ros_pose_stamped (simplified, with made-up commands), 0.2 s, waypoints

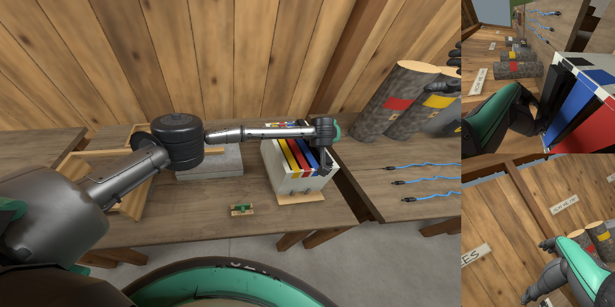R 446 -320 483, 65 74 -20, 75 -57 34, 96, tips 15 -12 123, 21 106 124, 4 106 125, -13 107 122, -28 104 102. L 559 -218 193, 68 20 -70, -28 96 0, 10, tips 15 -29 124, 15 -63 125, 7 -45 63, -10 -43 56, -22 -42 51. Base. Head 10 47. Camera 87 13 586, 65 12 -75, 17 -99 0
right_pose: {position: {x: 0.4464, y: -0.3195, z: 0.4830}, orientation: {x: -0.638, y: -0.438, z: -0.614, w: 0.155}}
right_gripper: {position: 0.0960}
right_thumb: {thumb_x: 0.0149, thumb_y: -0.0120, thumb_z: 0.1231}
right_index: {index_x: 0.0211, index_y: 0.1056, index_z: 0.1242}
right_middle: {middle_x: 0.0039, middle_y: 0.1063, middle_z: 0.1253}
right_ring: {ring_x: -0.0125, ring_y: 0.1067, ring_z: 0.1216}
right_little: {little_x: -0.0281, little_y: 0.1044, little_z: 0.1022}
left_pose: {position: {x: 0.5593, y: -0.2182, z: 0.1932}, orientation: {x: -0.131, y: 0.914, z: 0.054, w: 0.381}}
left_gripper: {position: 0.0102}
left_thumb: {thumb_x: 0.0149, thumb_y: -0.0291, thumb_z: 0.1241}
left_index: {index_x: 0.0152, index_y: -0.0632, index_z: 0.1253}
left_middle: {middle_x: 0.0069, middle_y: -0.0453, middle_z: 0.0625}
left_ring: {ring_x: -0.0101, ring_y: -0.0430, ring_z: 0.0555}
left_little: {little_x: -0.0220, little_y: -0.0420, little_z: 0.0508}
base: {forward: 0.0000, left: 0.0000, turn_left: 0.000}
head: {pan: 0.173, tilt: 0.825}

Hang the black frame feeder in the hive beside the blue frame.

right_pose: {position: {x: 0.4461, y: -0.3193, z: 0.4832}, orientation: {x: -0.638, y: -0.438, z: -0.614, w: 0.155}}
left_pose: {position: {x: 0.5594, y: -0.2182, z: 0.1878}, orientation: {x: -0.135, y: 0.913, z: 0.055, w: 0.381}}
left_gripper: {position: 0.0000}
left_thumb: {thumb_x: 0.0157, thumb_y: -0.0490, thumb_z: 0.1171}
left_index: {index_x: 0.0184, index_y: -0.0446, index_z: 0.1189}
left_middle: {middle_x: 0.0069, middle_y: -0.0455, middle_z: 0.0626}
left_ring: {ring_x: -0.0102, ring_y: -0.0433, ring_z: 0.0553}
left_little: {little_x: -0.0216, little_y: -0.0420, little_z: 0.0508}
base: {forward: 0.0001, left: -0.0001, turn_left: 0.000}
